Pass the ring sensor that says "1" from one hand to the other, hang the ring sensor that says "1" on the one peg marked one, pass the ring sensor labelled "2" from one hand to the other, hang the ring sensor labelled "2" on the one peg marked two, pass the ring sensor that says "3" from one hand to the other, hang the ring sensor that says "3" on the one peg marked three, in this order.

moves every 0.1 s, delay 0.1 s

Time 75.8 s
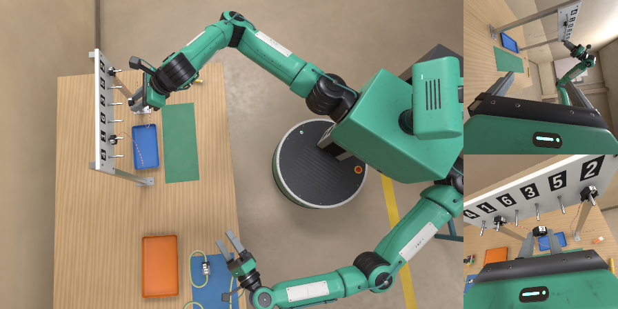C579 R424711328425564481489516598029e500730407 L491741230446511583530410532110e613746201

hold
hold
hold
R503498500
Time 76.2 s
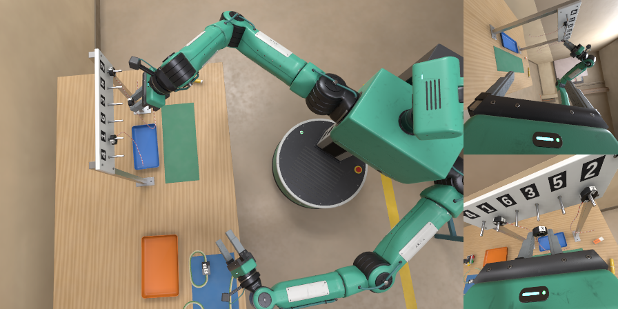C579 R423711328425563481489516598029e500730406 L491741230446511583530410532110e613746201

hold
hold
hold
hold
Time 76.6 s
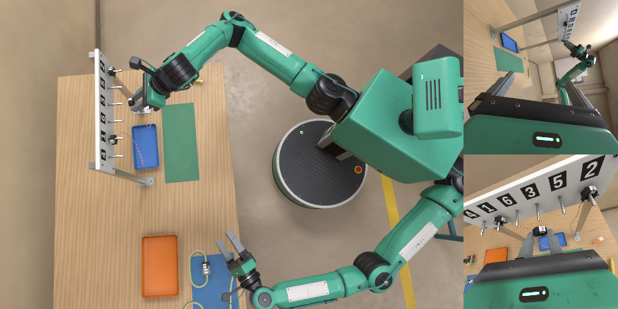C579 R424711328425563481489516598029e500730407 L491741230446511583530410532110e613746201

hold
hold
hold
hold
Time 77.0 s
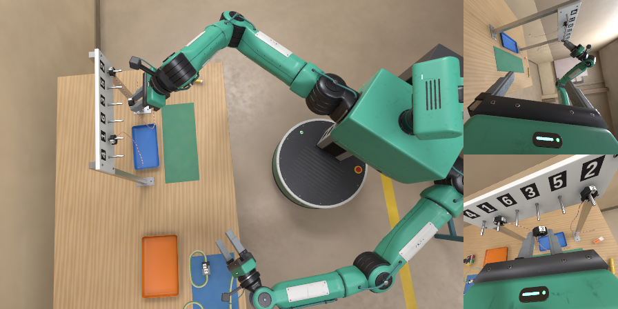C579 R424711328425563481489516598029e500730407 L491741230446511583530410532110e613746201

hold
hold
hold
hold
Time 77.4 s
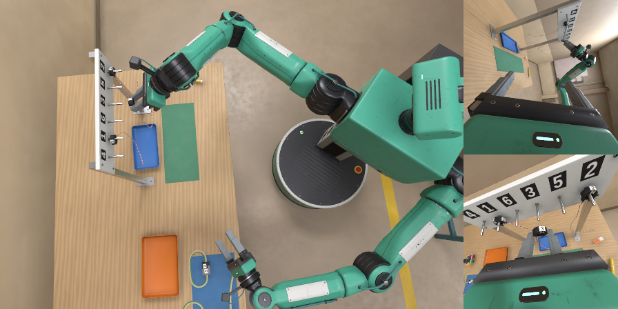C579 R424711328425563481489516598029e500730407 L491741230446511583530410532110e613746201

hold
R497498500500502500500
R493497500500503501500
R489497499500503501500
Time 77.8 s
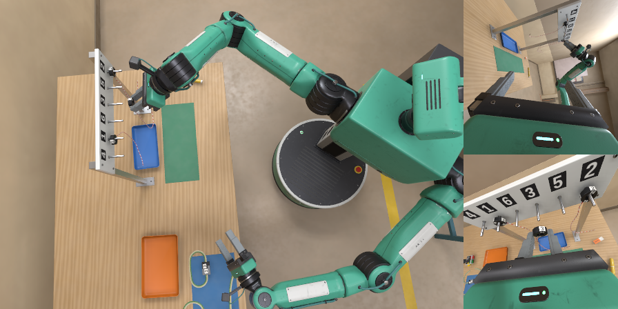C579 R423711328425563482490516598029e500730406 L491741231446511583530410532110e613746201

R487498499500502501500
R485498499
R484498499
R484499498
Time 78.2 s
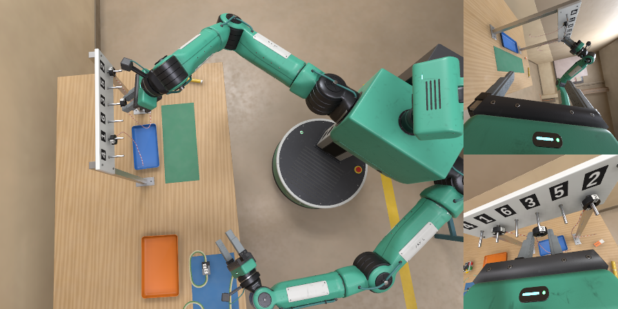C579 R417711327424563484493516598029e498729403 L491741230446511583530410532110e613746201

R485500498
R489500499
R494500500500501500513
hold
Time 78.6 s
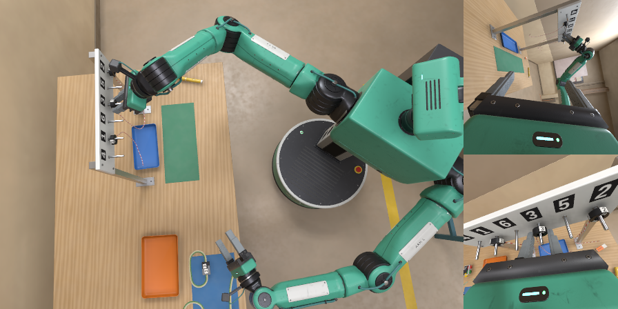C579 R410711327424563484493516598029e496728400 L491741230446511583530410532110e613746201

hold
hold
hold
hold
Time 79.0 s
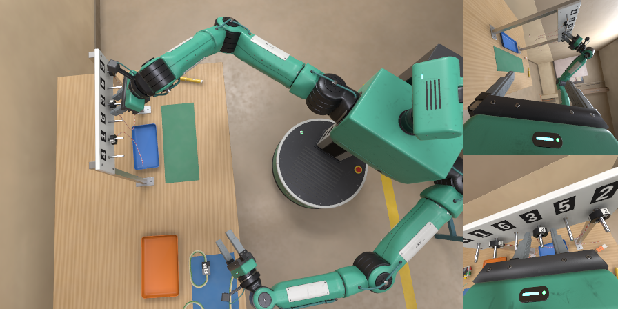C579 R409712326424563485494516599042e495728400 L491741230446511583530410532110e613746201

R511497501
R522495502
R532493504
R539493505500500500540
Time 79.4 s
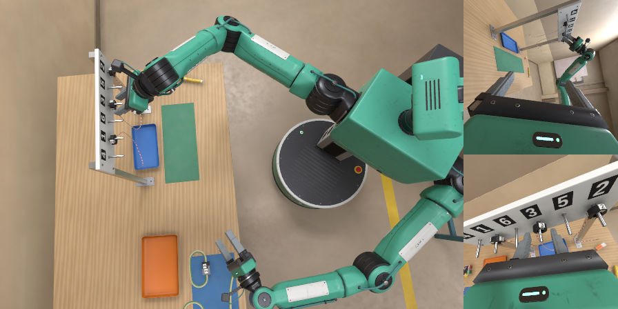C579 R413711327424563485494516599042e497728401 L491742230446511583530410532110e613746201

R542493504500499500540
R541493504500499500540
R535494504500500499540
R526496503500500499540
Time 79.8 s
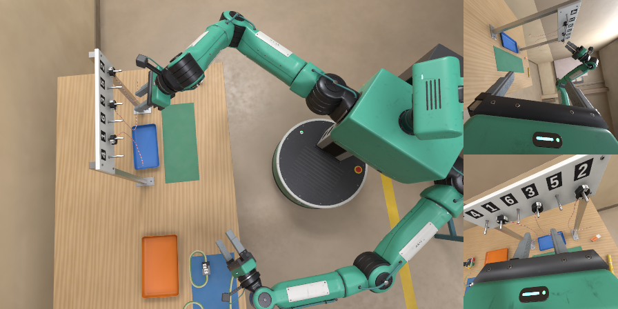C579 R430708329423562484493516598042e500730407 L491741230446511583530410532110e613746201

R515498501500500500540
R506498500500500500540
R502498500500500500534
hold
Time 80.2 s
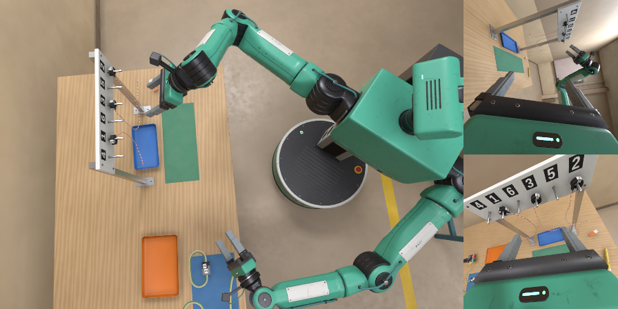C579 R436708329423562484493516598094e502730408 L491741230446511583530410532110e613746201

hold
R502499501
hold
hold
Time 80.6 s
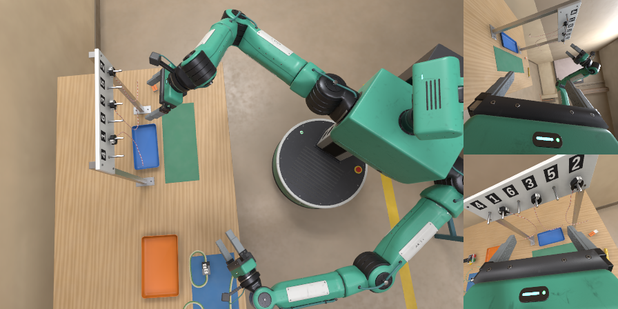C579 R436708329423562484493516598110e502730408 L491741230446511583530410532110e613746201

hold
hold
hold
hold
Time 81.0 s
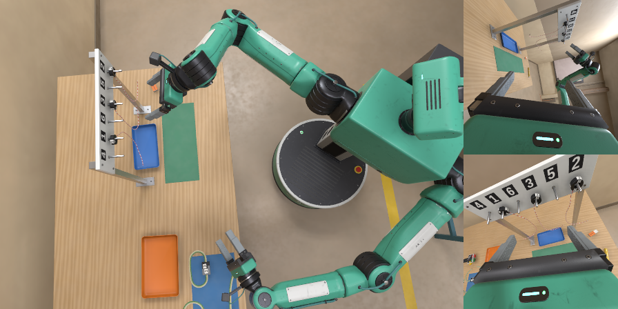C579 R436708329424562484493516598110e502730408 L491741230446511583530410532110e613746201

hold
hold
hold
hold
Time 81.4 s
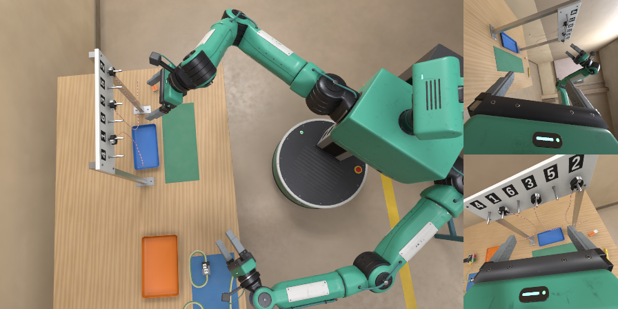C579 R436708329424562484493516598110e502730408 L491741230446511583530410532110e613746201

done
